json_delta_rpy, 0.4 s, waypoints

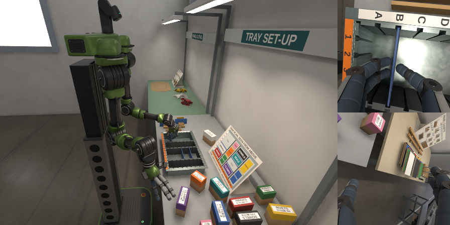R 299 -546 1135, 42 -65 -63, 35 -53 77, 126, tips 0 -75 146, 12 74 147, -12 74 147. L 429 197 913, -12 24 -96, 99 6 -11, 8, tips 0 13 145, 12 -13 146, -12 -12 146. Base. Camera 257 -1029 1791, 10 89 -45, 99 -10 2

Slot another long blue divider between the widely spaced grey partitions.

{"right": {"position": {"x": 0.0, "y": 0.0, "z": -0.1}, "thumb": {"thumb_x": 0.0, "thumb_y": 0.1, "thumb_z": 0.0}, "index": {"index_x": 0.0, "index_y": -0.1, "index_z": 0.0}, "middle": {"middle_x": 0.0, "middle_y": -0.1, "middle_z": 0.0}}, "left": {"position": {"x": 6.6, "y": 14.5, "z": 50.4}, "rotation": {"roll": -0.3, "pitch": -0.7, "yaw": 3.8}, "grip": 0.10, "thumb": {"thumb_x": 0.0, "thumb_y": 3.0, "thumb_z": 0.0}, "index": {"index_x": 0.0, "index_y": -2.0, "index_z": 0.0}, "middle": {"middle_x": 0.0, "middle_y": -2.1, "middle_z": 0.0}}, "base": {"forward": 0.1, "left": 0.1, "turn_left": 0.0}}
